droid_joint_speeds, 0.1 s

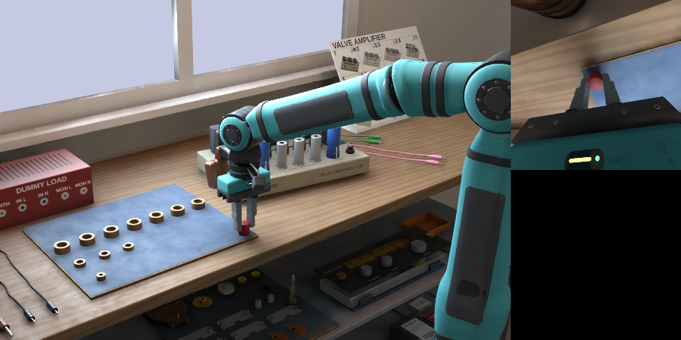R joints -6 -7 120 0 67 21, 553 55 36, 0 0 -100, 25 97 0, 25. Camera -352 1100 762, 59 -70 -40, -76 -64 1

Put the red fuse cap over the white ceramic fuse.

[0.02, -0.06, -0.17, 0.00, 0.23, -0.02, 0.84]
